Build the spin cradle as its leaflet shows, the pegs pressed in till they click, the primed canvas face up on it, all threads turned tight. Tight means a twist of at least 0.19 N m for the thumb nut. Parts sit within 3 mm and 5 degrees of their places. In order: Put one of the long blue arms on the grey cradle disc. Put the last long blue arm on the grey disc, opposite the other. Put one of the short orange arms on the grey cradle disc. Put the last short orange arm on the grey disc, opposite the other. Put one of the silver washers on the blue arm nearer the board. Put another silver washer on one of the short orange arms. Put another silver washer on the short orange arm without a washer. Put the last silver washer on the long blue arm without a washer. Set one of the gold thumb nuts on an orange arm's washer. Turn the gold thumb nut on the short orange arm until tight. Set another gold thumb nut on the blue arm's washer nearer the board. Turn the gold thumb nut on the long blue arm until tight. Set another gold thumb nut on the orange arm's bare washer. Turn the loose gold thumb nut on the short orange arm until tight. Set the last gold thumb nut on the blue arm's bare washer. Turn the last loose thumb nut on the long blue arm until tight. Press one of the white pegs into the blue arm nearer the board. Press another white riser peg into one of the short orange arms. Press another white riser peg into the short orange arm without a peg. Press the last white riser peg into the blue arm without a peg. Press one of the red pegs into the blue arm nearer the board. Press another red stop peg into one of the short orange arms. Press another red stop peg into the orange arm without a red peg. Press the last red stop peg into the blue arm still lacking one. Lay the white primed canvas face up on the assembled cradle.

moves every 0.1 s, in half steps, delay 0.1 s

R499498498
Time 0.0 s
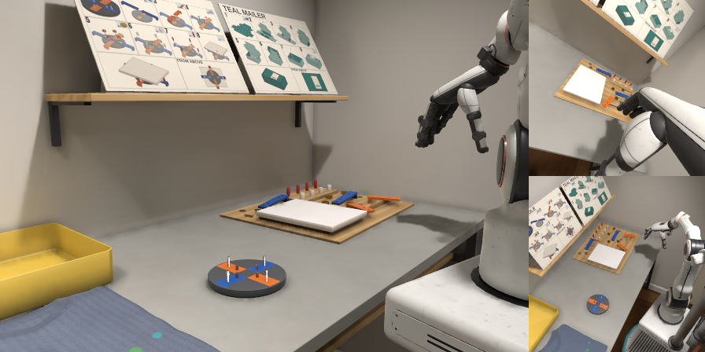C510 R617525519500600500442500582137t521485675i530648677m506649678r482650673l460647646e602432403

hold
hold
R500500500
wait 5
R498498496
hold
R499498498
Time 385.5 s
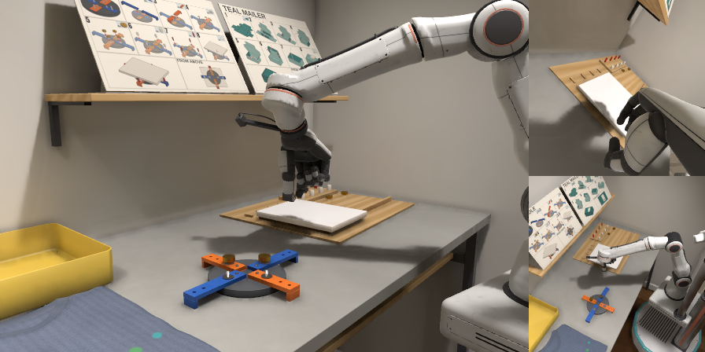C510 R523560519500600498543502590018t524539654i524594657m509562605r486557594l470556585e609468458

R542496611504506500500
R542500615504506500500
R541502613
R542504615503504501500
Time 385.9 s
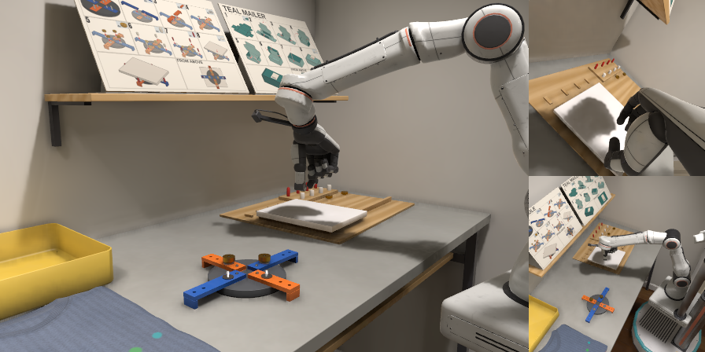C510 R531560541500600499546501589018t524539654i524594657m509562605r486557594l470556585e609469464

R541508613503506501500
R541510613503506501500
R543514613502506499500
R542518611504506500500
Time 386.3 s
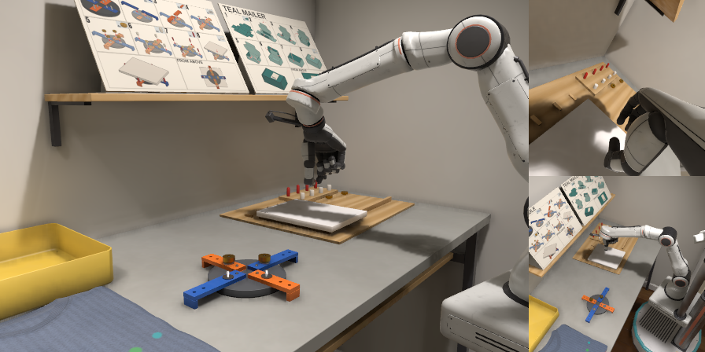C510 R540562566500600498549502587018t524539654i524594657m509562605r486557594l470556585e608473473

R540520612504506500500
R539522610503504501500
R540524612503504501500
R540524612503506501500
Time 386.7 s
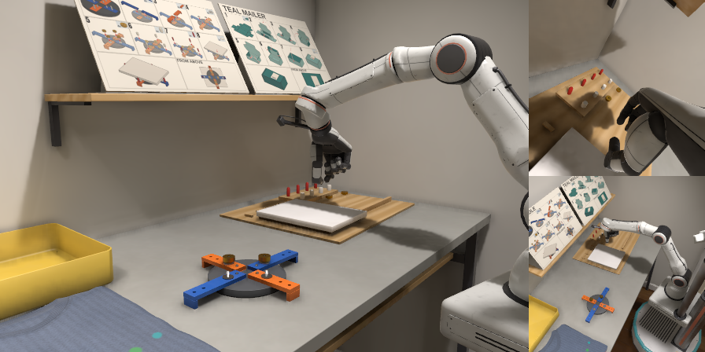C510 R550567594500600498553502585018t524539654i524594657m509562605r486557594l470556585e604482490

R540522612504506500500
R537526604504504500500
R528538582503504501500
R520548557
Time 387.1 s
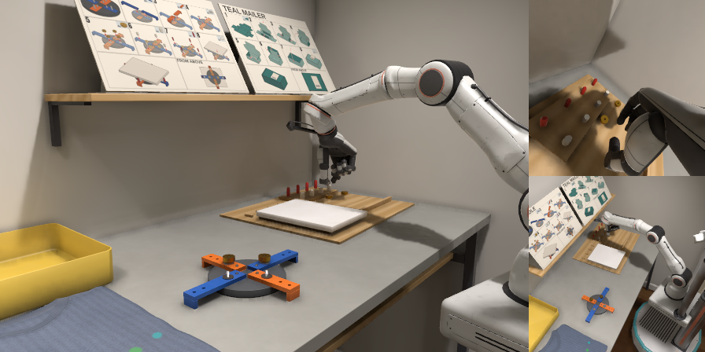C510 R559572617500600499556501583018t524539654i524594657m509562605r486558594l470556585e603495505

R509544529
R503534510
R497518499
hold
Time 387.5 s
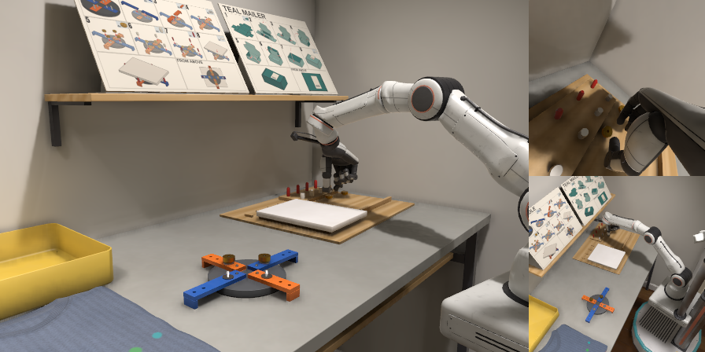C510 R561581623500600499556501583018t524539654i524594657m509562605r486558594l470556585e602499508

hold
hold
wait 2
R501500497
R500500496
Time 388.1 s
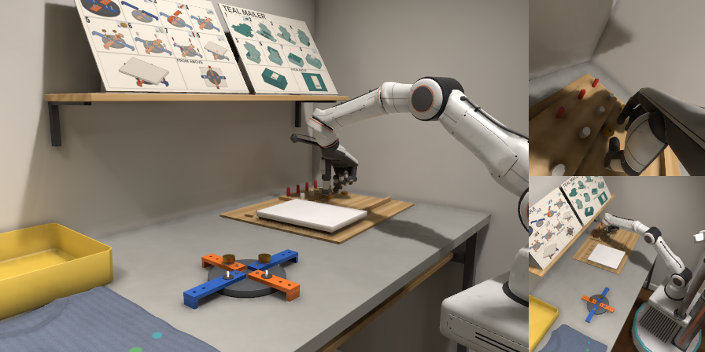C510 R561581623500600500556500583018t524539654i524594657m509562605r486558594l470556585e602499507

hold
hold
R502498499
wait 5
R500500500
R499504503
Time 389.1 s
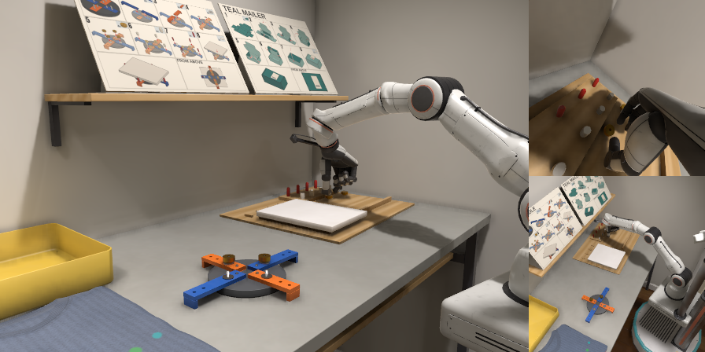C510 R560582623500600500556500583018t524539654i524594657m509562605r486558594l470556585e602499507

R497506504502502499500
R495506504
R495506503
R499508503
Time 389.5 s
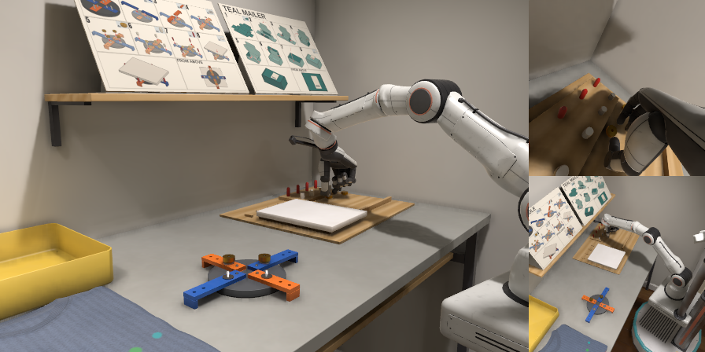C510 R560583624500600500557500582018t524539654i524594657m509562605r486558594l470556585e601501508

R499508503
R499508503
R498508501
R500510500
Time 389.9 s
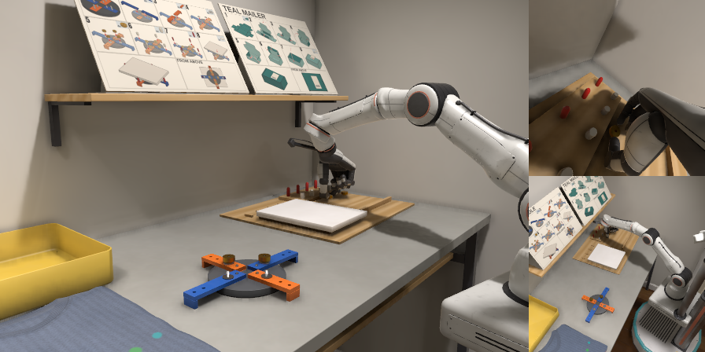C510 R559586624500600500557500582018t524539654i524594657m509562605r486558594l470556585e600503509

R500510500
R502498499
hold
hold
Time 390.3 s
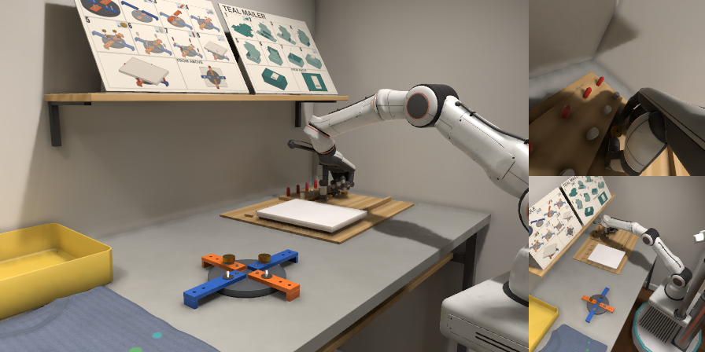C510 R559586625500600501557499582017t524539654i524594656m509562605r486558594l470556585e600503509

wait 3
Ri500498500
Rt500503500i500495500
hold
Rt500504500i500495500
Ri500495500
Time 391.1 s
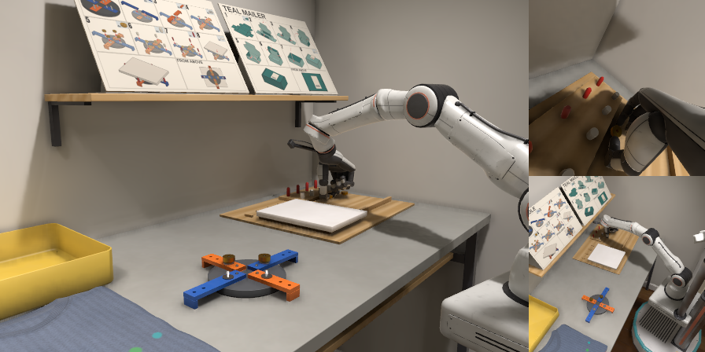C510 R559586625500600500557500582013t524541655i525590656m509562605r486558594l470556585e600503509

Rt500503500i500495500
Rt500499499i500499499
Rt501502498i501497498m500500497r500500498l500500498
R501500497t501506497i501494496m500499495r500500496l500500496
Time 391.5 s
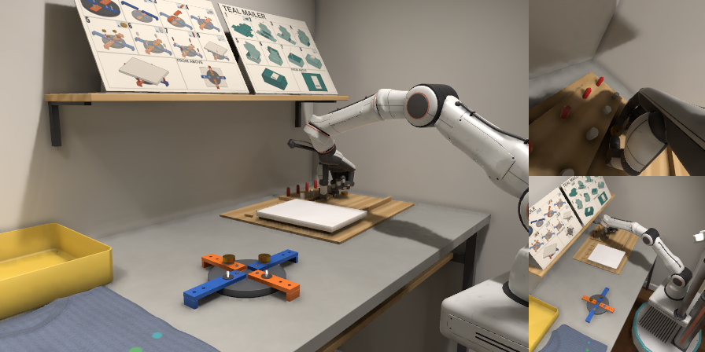C510 R559586625500600500557500582010t524543655i525587657m509562605r486558594l470556585e600503509

R502500499t501508497i501493497r500500496l501500496
R502500499t500509498i501492498m500500495r499500496l501501496
R502500499i501492498m500500495r499500496l501501496
Rm500500496r500501496
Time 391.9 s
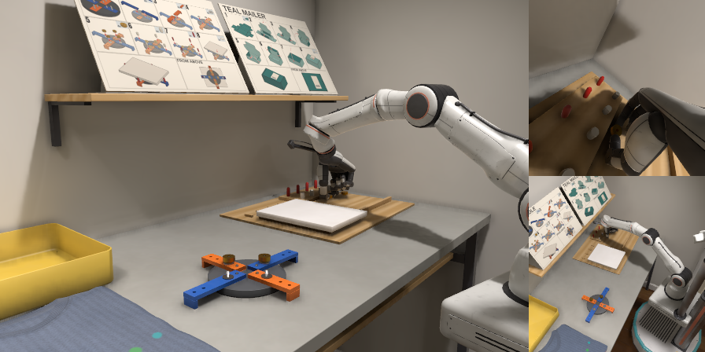C510 R559586625500600500557500582008t525544653i525586655m509561600r486557589l470556580e600503509

Rt501508497m500500496r500501496l500501497
R501504497m500500496r500501496l500501497
Rm500500496r500501496l500501497
Rm500501497r500501497l500501497
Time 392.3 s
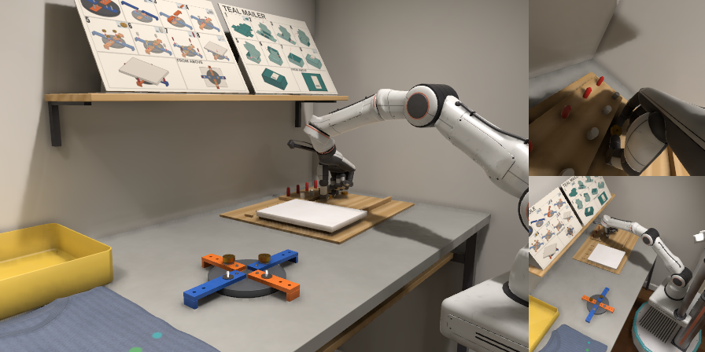C510 R559586625500600501557499582008t524544654i525586656m509561594r486558584l470558576e600503509

hold
Rm500502498r499502498l500501499
R502502499
R501490497
R500474496
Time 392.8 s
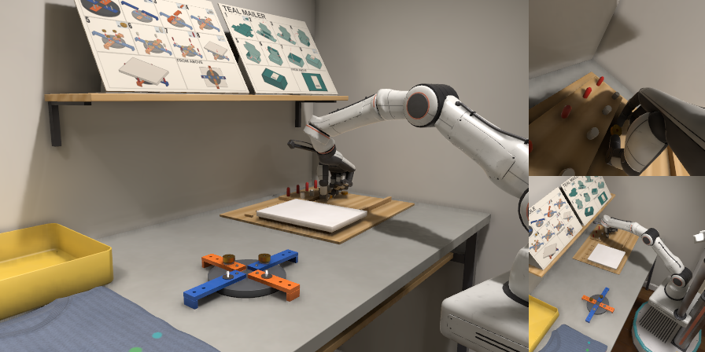C510 R559586625500600501557499582009t525545654i525586656m509563590r486560580l469559573e600503509

R497450484
R493432468
R482436435500502500500
R471454403
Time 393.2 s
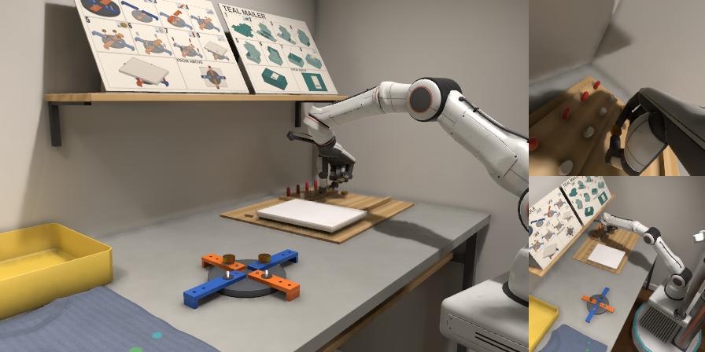C510 R557575620500600501557499582009t525545654i525586657m509563589r486560580l469559573e601494503

R466468383500502500500
R466474379
R465476381497504499500
R465476380
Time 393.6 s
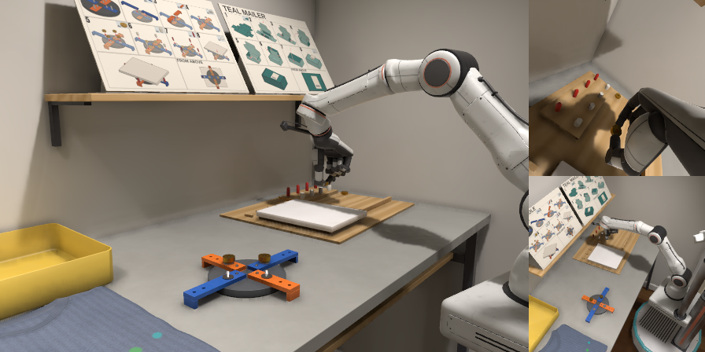C510 R551569598499600502558499581009t525545654i525586657m509563589r486560580l469559573e603484491

R466478379
R467478380497502499500
R465480380
R465482380496502500500
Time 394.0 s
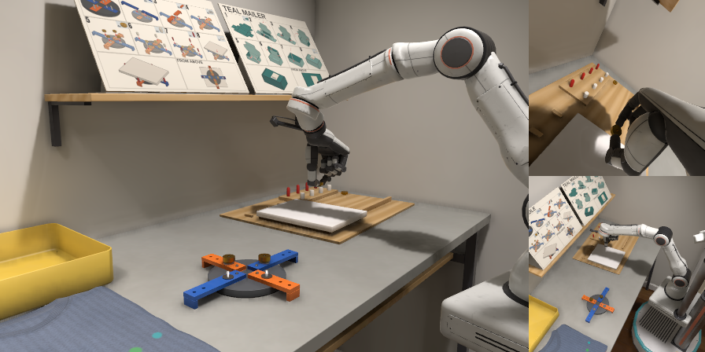C510 R542564572499600502560499580009t525545654i525586657m509563589r486560580l469559573e605475477

R465486381496504500500
R465488377
R465492377497502499500
R466494379t501507498i502491496m500501499r500501499
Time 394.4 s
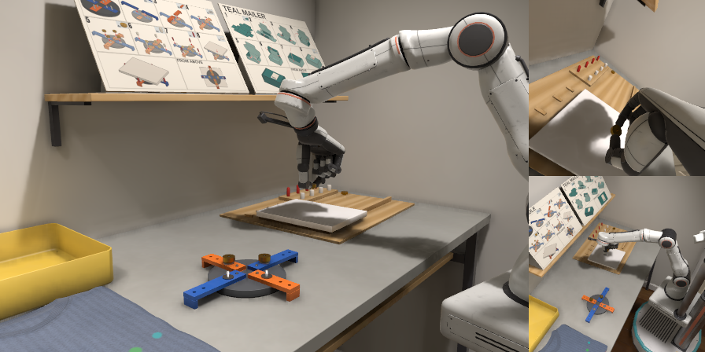C510 R534561546499600502562499579009t525545654i525586657m509563589r486560580l469559573e606471467

R465498380496502500500
R464500378496504500500
R465504380
R466506379
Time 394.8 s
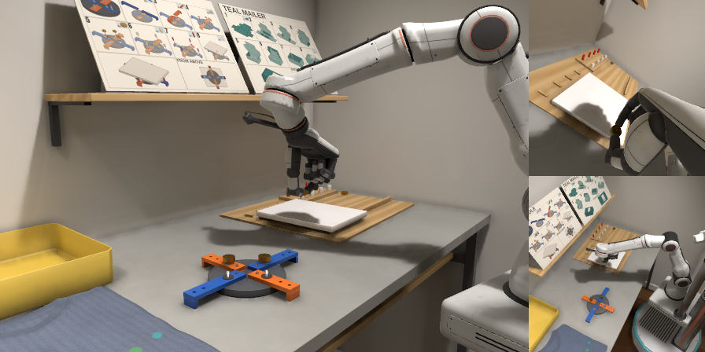C510 R526561519499600501563499577009t525544654i526586657m509564589r486561580l469559573e604470459

R467510380497502499500
R465512381
R465514380496502500500
R465514381
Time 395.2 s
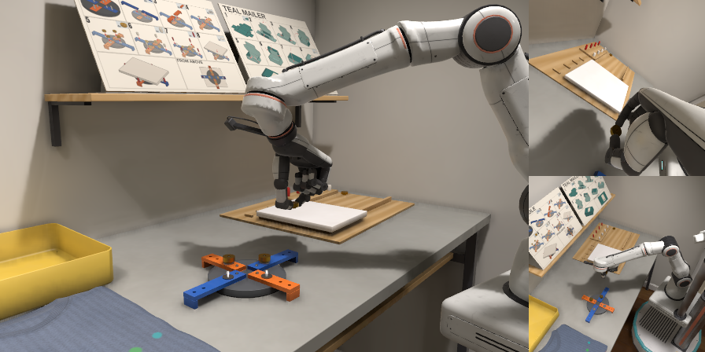C510 R518563493500600502564499577009t525544654i526585657m509564589r486561579l469559572e600472452

R465516380498502501500
R465518380498502501500
R465518381496502502500
R465516381496502502500
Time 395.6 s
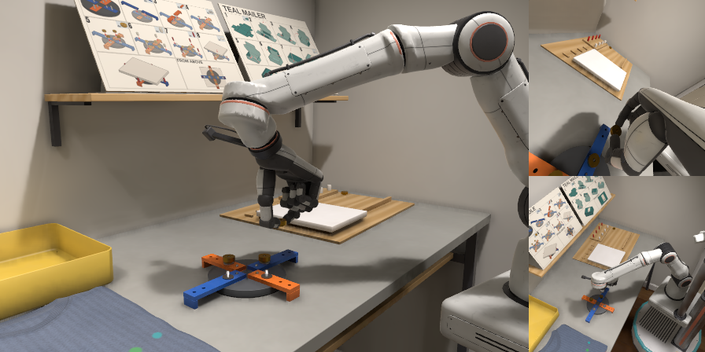C510 R508566464500600501566499575009t525544654i526585657m509564589r486561579l469559572e590478441

R471524398
R478538422497502499500
R486542453
R493536481496500502500
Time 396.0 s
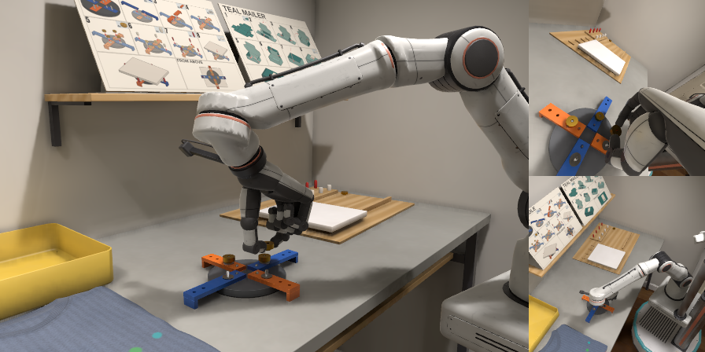C510 R502573444501600501567499574010t525544654i526585657m509564589r486561579l469559572e582486434

R501520497
R502508499
hold
hold
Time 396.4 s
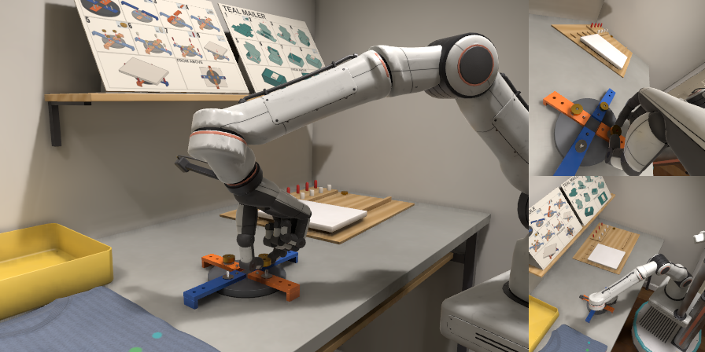C510 R502577443500600500567500574009t525544654i526585657m509564589r486561579l469559572e582486434

hold
hold
R504498503
hold
hold
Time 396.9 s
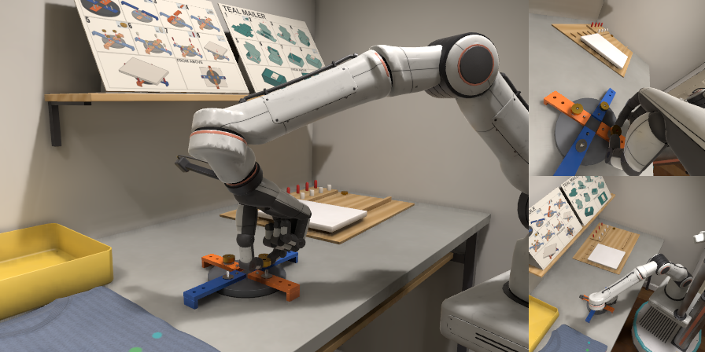C510 R502577443500600500567501574009t525544654i526585657m509564589r486561579l469559572e582486434

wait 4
R503498501
R505502502
R507504501
R506504499
R504504500
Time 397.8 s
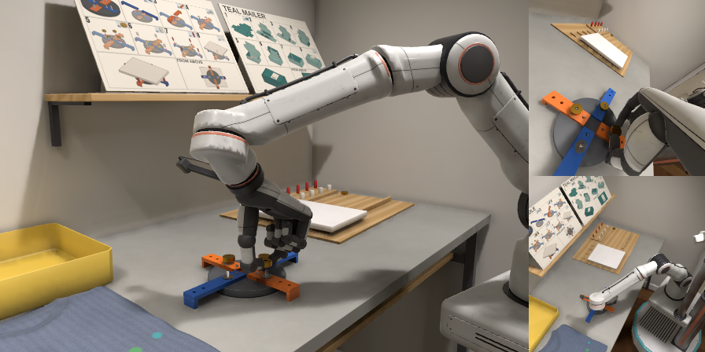C510 R503578443500600500567501574009t525544654i526585657m509564589r486561579l469559572e582485435

hold
R503502501
R502502499
R502504499
